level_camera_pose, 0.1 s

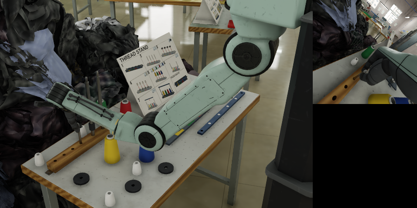R -315 816 1206, 2 100 7, 23 -7 97, 0, tips 20 42 148, 22 66 150, 8 52 87, -13 49 77. Camera 1695, -1 51 86, 100 1 0
R421704552502600507523493597000t500500500i500500500m500500500r500500500

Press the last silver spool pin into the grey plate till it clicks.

R421702552t501512497i502488496m500500496r500500497
